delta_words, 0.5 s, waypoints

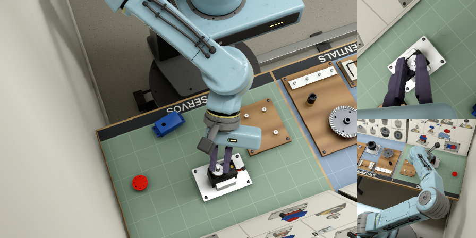R 43 876 300, -11 75 -65, -99 1 17, 14. Camera 965, -3 91 42, 100 4 0

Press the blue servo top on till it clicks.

R left 13 up 29 away 28 tipaway 1 cw 6 open 26
